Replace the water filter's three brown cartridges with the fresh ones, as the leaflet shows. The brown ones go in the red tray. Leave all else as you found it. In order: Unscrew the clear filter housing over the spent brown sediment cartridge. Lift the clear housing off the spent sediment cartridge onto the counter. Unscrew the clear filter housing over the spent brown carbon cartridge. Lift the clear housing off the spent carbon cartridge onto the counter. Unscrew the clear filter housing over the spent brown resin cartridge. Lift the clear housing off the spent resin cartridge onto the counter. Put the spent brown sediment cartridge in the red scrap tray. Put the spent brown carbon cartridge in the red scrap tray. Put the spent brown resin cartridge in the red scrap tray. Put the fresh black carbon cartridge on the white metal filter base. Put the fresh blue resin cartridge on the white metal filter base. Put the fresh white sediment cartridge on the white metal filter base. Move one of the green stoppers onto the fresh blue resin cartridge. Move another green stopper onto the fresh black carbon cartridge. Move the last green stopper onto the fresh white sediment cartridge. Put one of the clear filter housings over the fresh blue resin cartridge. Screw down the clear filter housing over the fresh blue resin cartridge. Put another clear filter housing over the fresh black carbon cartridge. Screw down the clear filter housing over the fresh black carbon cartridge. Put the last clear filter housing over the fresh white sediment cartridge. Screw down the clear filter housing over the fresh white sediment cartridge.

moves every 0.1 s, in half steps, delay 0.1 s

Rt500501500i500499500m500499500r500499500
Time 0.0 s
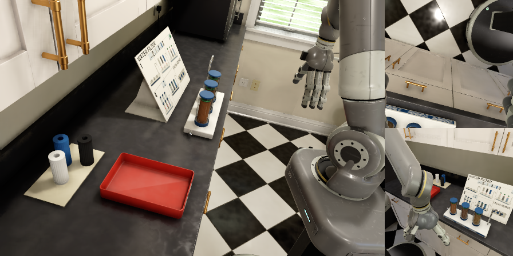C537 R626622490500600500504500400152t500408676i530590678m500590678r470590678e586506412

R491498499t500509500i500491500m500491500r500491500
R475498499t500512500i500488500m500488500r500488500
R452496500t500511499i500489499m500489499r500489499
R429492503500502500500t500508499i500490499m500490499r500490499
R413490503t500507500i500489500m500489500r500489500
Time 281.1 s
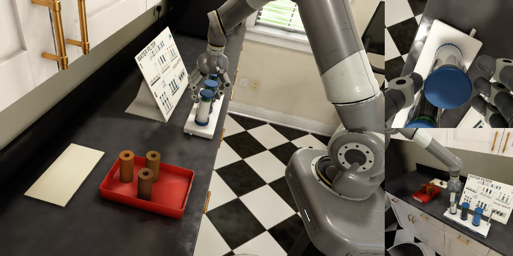C537 R534640492500600500404500474066t500454676i530543678m500543678r470543678e565517416

R501500498500398500500
R502500501500398500500
R500500500500402500500t500504500i500496500m500496500r500496500
R500498500500420500500t500511500i500489500m500489500r500489500
R500498500500440500500t500507499i500496499m500497499r500496499
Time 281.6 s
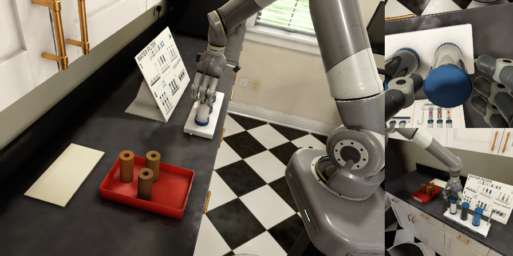C537 R534640492500600500469500405065t500454676i530543678m500543678r470543678e573515420

R500500500500468500500t500501500i500498500m500498500r500498500
Rt500503500i500498500m500498500r500498500
R499500497500500500500t500515497i500492499m500491499r500492499
Rt500526493i500486497m500486497r500486497
Rt500531490i500485496m500484496r500485496
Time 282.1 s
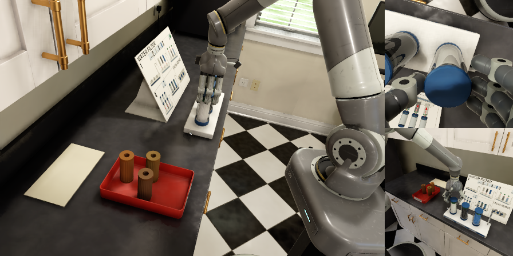C537 R534640492500600500497500400054t500460676i530533678m500537678r470533678e575515421

R499500497499510502500t500528491i500490497r500490497
R499498495500524500500t500526492i500494499m500479496r500494499
R500498493500558500500t500523494i500496500m500480497r500496500
R500498493500590500500t500520495i500498500m500481497r500497500
R497498494500604500500t500519495i500499500m500483497r500498500e466504478
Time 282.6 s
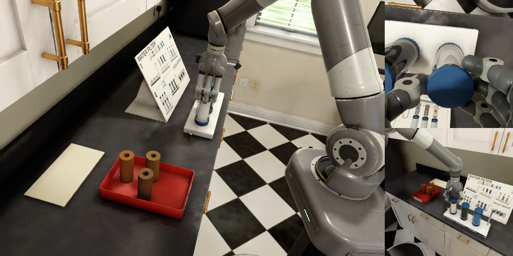C537 R535640493500600500474500403053t500463675i530525676m500539678r470525676e573516421

R497500494500606500500t500517496i500500501m500486498r500499500
R497500494500608500500t500515496i500501500m500487498r500501500
R496500495500608500500t500514497i500501500m500486497
R496500495501606498500t500513497i500501500
R498500496501606498500i500501500
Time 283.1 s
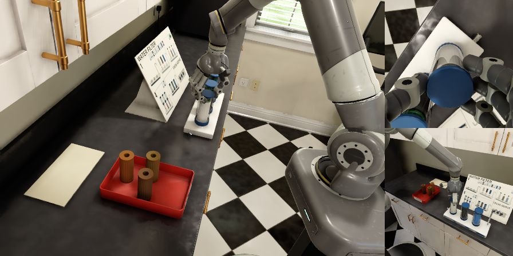C537 R535640493499600500404499471053t500462676i530525676m500539678r470526676e566517416

R497500498500608500500
R497500498500606500500e459516479
R497500498498606499500
R497500498498606499500
R498500499500606500500
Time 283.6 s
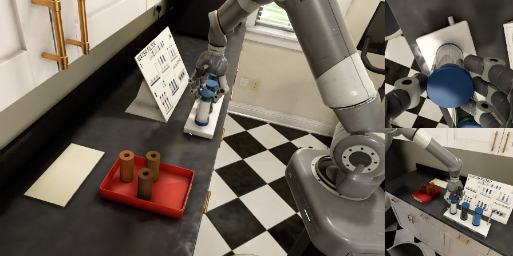C537 R535640492500600500425500566054t500462676i530526676m500539678r470526676e556520410

R498500499501606498500
R498500499499606497500e454530476
R500500500500604500500
R500500500500604500500
R500500500500604500500
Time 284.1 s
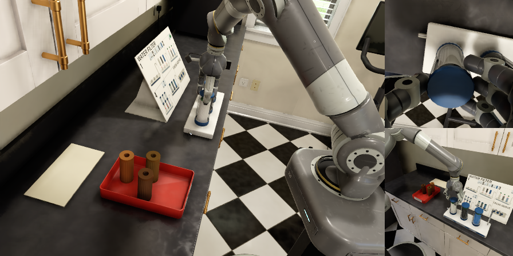C537 R534640492500600500518500598054t500463676i530527676m500539678r470527676e545527404

R502500501500604500500e455542481
R503500499500604500500
R503500499498604499500
R504500498497604501500
R504500498500606500500
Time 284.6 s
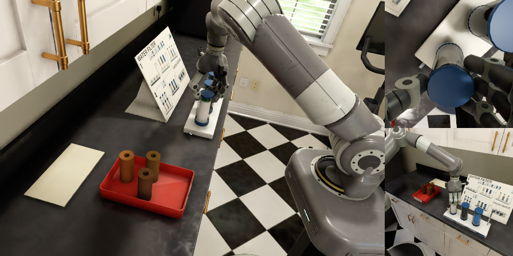C537 R534641492500600500593500536054t500463676i530527676m500539678r470527676e533538399

R504500498500606500500e462558485
R503500495500604500500
R503500495500604500500
R503500495499604502500
R503500495499604502500
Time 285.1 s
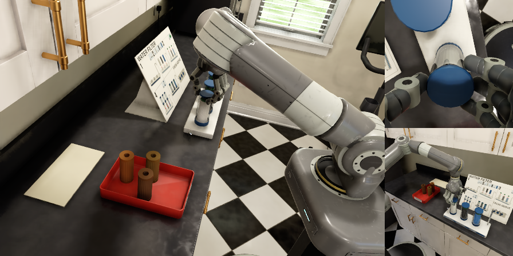C537 R534641493500600500579500439053t500462676i530527676m500539678r470527676e523554395

R503500495500606500500
R501500494500602500500t500511498i500499500m500490498e479566500
R500500496499584502500t500504500m500497500
R500500496499562502500t500499500i500501500m500501500r500501500
R500500496500534500500t500498500i500503500m500503500r500503500
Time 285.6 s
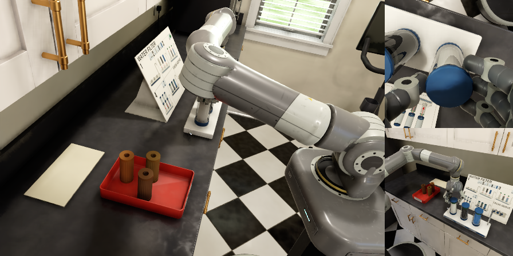C537 R534641493500600500496500400054t500461676i530526676m500539678r470527676e518570395

R500502496498510499500t500498499i500505500m500504500r500504500
Rt500497499i500505500m500505500r500505500
R503500499t500495499i500512501m500505500r500512501
Rt500495500i500512501m500501500r500512501
Rt500497500i500510501r500510501
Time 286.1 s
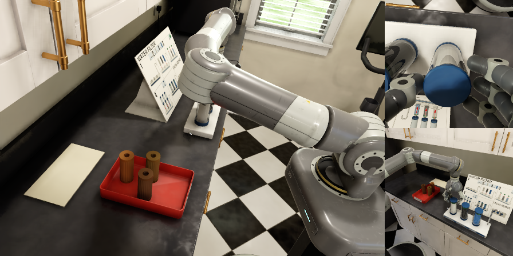C537 R534641492500600500481500402064t500456676i530533677m500543678r470533677e517573395

R500500500500496500500t500500501r500505501
R500500500500474500500t500501500
R500500500500446500500
R500498500500422500500t500501500
R500498500500406500500
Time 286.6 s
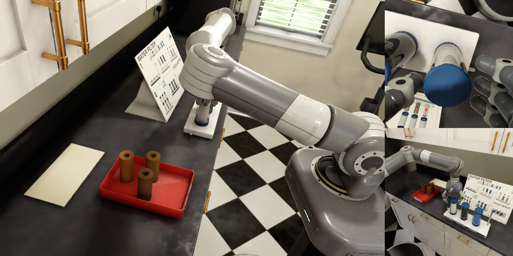C537 R534641492500600500503500400066t500454676i530542678m500543678r470543678e518569395

R503500499500400500500e520444502
R501500498500398500500
R500498500500398500500
R500498500500398500500
R500498500500398500500e528448507
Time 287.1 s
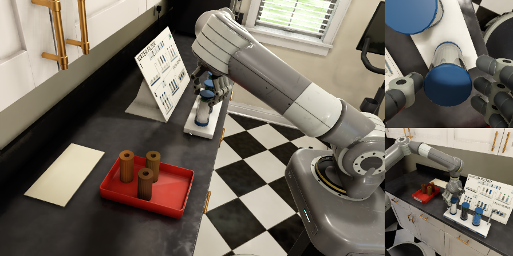C537 R534641492500600500584500445066t500454676i530542678m500543678r470543678e524552396

R500498500500400500500
R500498500500400500500
R500498500500398500500
R500498500500398500500
R499500497499400502500e538460515
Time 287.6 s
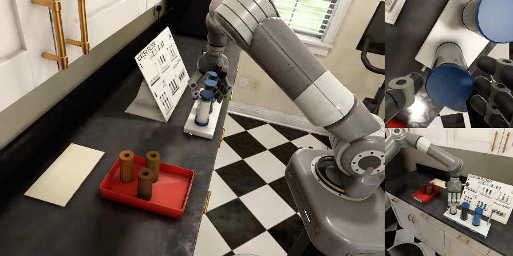C537 R534641492501600500591500541066t500454676i530542678m500543678r470543678e534538400

R501500498499400502500
R502498501500400500500
R500498500500398500500
R500498500500398500500
R500498500500400500500
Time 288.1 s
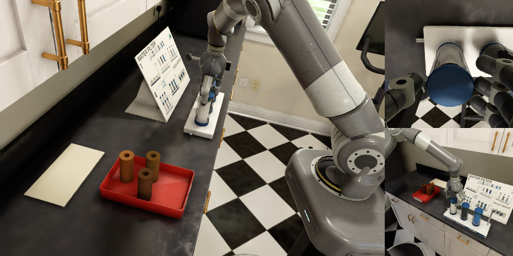C537 R534641492500600500515500599066t500455676i530542678m500543678r470543678e545527405

R500498500500400500500e534478517
R500500500500398500500
R500500500500398500500
R500498500500400500500
R501498498500400500500
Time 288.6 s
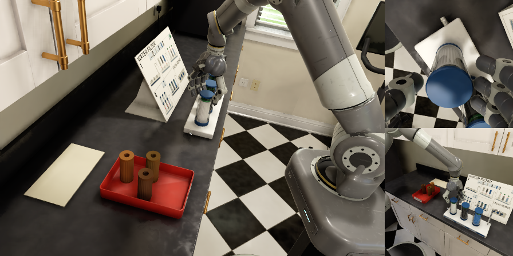C537 R534641492500600500425500566066t500454676i530542678m500543678r470543678e556520410

R501500498500398500500
R500500500500398500500e527492518
R500500500498398499500
R500500500500398500500
R500498500499400502500
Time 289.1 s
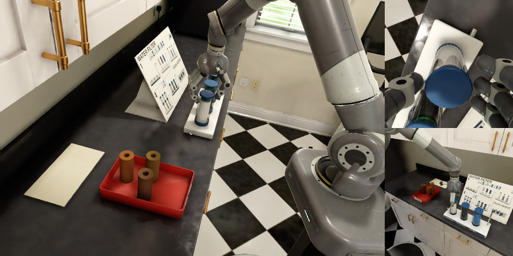C537 R534641492500600500404500473066t500455676i530542678m500543678r470543678e565517415

R500498500500400500500
R500500500500398500500
R500500500500402500500t500504500i500496501m500496500r500496500
R502498501500420500500t500507500i500495501m500494500r500495500
R500500500500440500500t500508499i500497500m500496500r500496500
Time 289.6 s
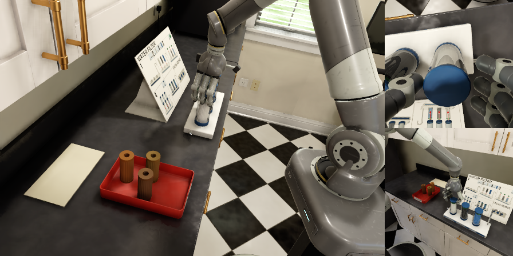C537 R534640492500600500469500405065t500455676i530542678m500543678r470542678e573516420

R498500499500468500500t500503500i500497500m500497500r500497500
R498500499500490500500t500499500i500494500m500495500r500495500
Ri500495500r500495500
Rt500501500i500499500m500499500r500499500
R498500499500504500500t500514498i500496499m500495499r500496499
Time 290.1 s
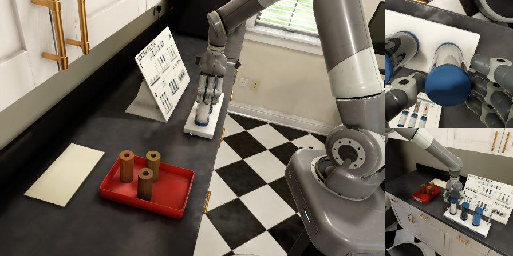C537 R534640492500600500498500400057t500457676i530535678m500538679r470535678e575515421

R500500500500510500500t500525493i500491497m500489497r500491497
R500500500500522500500t500531490i500487496m500485496r500487496
R499500497499554502500t500528491m500484496e481502489
R500500493500586500500t500526492i500493499m500479496r500493499
R498498492500600500500t500523494i500495500r500496500
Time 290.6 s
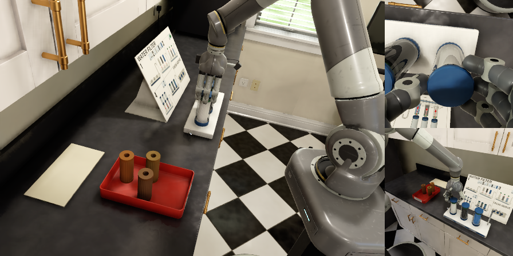C537 R535641493500600500475500403053t500464675i530526675m500540678r470526675e573516421

R497498494500602500500t500525493r500495500
R497500494500602500500t500527492i500494499m500477495r500494499
R497500494500602500500t500528491
R496500495501602498500
R496500495501602498500i500494498
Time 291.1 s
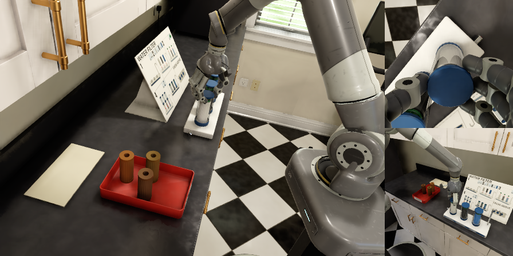C537 R535641493499600500406499465053t500463675i530525676m500539678r470525676e566517416

R495500497500602500500e464512479
R495500497500602500500
R495500497498602499500
R497500498498602499500
R496500500501602498500
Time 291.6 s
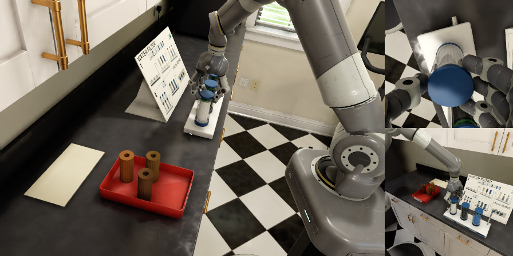C537 R535641492500600500419500559053t500463675i530525676m500539678r470525676e557520411

R497500501501602498500
R497500501500602500500e456526480
R497500501498602499500
R500500500498602499500
R500500500500602500500
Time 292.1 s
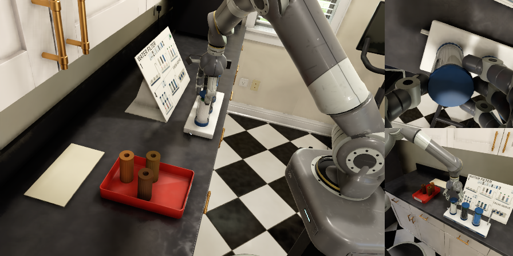C537 R534641492500600500514500599053t500464675i530525676m500540678r470525676e544527404

R500500500500600500500
R502500501500598500500e457542482
R503500499500600500500
R503500499499600502500
R503500499497600501500
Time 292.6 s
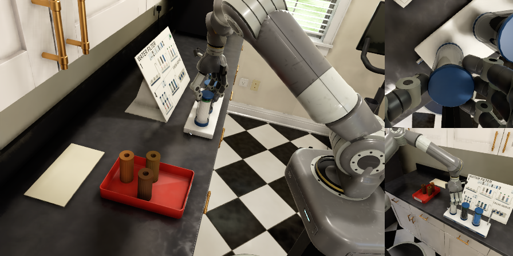C537 R534641492500600501590499543053t500464675i530525676m500540679r470525676e533539399

R504500498498600499500
R505500496500600500500e464554486
R505500496499600502500
R505500496499600502500
R504500493500602500500
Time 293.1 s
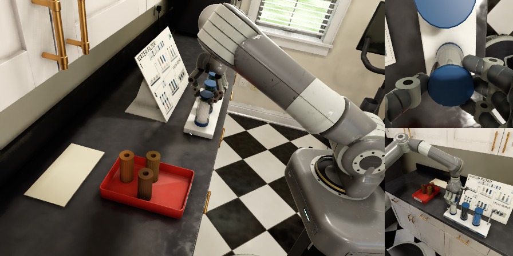C537 R534641493500600500586500449053t500464675i530525676m500540679r470525676e524553396

R504500493500602500500
R504500493500600500500
R502500492500600500500e480562495
R502500492500596500500e481564496
R500500493499574502500
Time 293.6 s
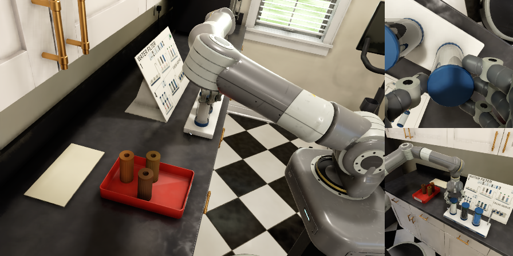C537 R534641493501600500506500400052t500463675i530524676m500539679r470525676e518570395

R500500493499546502500
R500498493500524500500r500493497
Ri500498499r500491497
hold
R497500494499506502500
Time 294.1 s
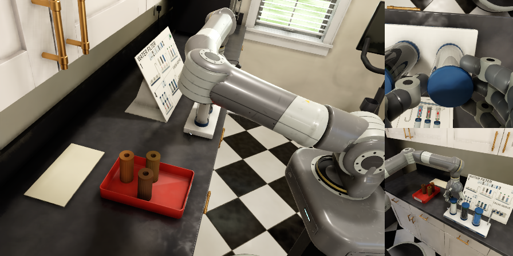C537 R535641493501600500479500402052t500463675i530522676m500539679r470527676e517573395

Rt500521494i500498499m500483496r500493498
R497498494t500507499i500499500m500494499r500498500
R497496494t500499500i500501500m500501500r500501500
R497496494t500498500i500502500m500502500r500502500
Rt500498500i500503500m500504500r500504500
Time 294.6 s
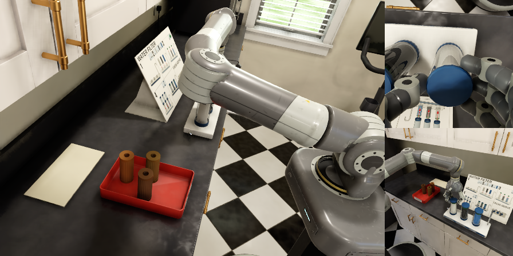C537 R535641493500600500478500402055t500461676i530523676m500539679r470527676e517573395

Rt500498499i500504500m500505500r500505500
Rt500493499i500519501m500507499r500514501
Rt500493500i500518502m500504500
Rt500493500m500501500r500511502
R500498500t500497500i500508501m500501500r500507501
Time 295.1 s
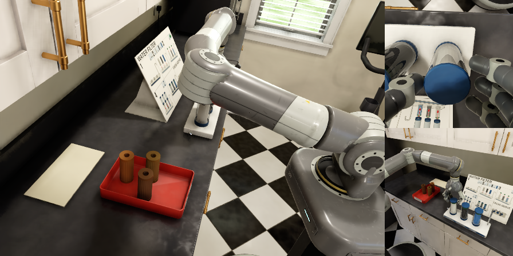C537 R534641492500600500476500403068t500454675i530537677m500546678r470538677e517573395

R500486500t500491500i500512501m500508500r500513501
R503472499t500491500i500512500m500510500r500513500
R504454498500496500500i500510500
R506438494500486500500
R516430477500470500500
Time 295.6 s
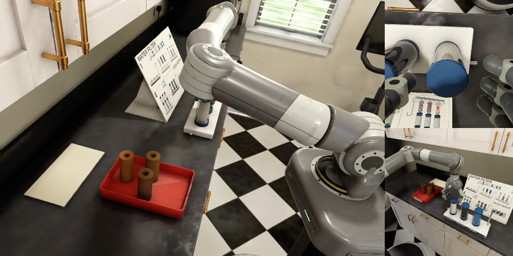C537 R534634492500600500478500403087t500444676i530553678m500554678r470554678e518569395

R526430459500454500500
R533436447500444500500
R537446440498440499500
R537456440499448497500
R533464447499458497500
